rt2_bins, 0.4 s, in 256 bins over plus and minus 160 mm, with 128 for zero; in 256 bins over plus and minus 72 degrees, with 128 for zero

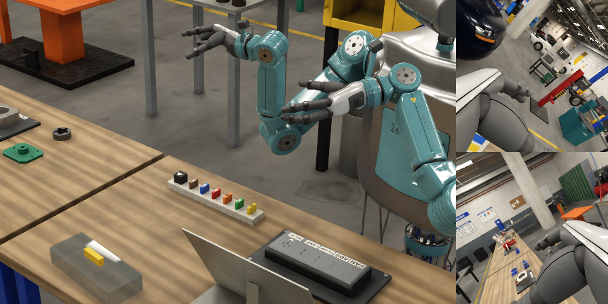R 437 -488 421, 82 -51 -25, -49 -86 15, 72, tips 15 -12 123, 16 105 124, 6 44 74. L 475 -43 442, 51 -85 -10, -84 -52 15, 96, tips 15 12 123, 21 -106 124, 4 -106 125. Base. Camera 1403 937 1035, -54 -70 -47, -79 61 0

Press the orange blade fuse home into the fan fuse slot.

0 171 138 89 124 162 154 64 128 128 128 128 128 128 128 128 128 128 128 128 128 128 128 0 128 128 128 128 128 128 128 128 128 128 128 128
